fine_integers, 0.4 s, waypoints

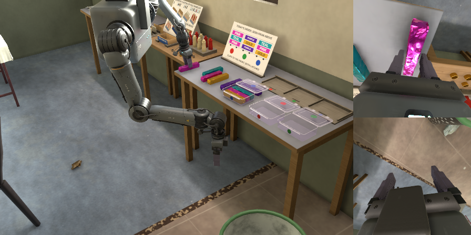R 474 -210 752, 0 0 -100, 0 -100 0, 94. L 154 651 836, 13 12 -98, -69 73 0, 41. Base. Camera 655 -1558 1857, -23 81 -54, 97 23 -6
47390,-21003,75182,-31414,-2,0,9400,15417,65134,83626,-10985,27657,1035,4138,0,0,0

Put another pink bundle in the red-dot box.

47389,-20994,75184,-31413,-2,1,9400,15422,65143,83643,-10980,27657,1039,2743,0,0,0
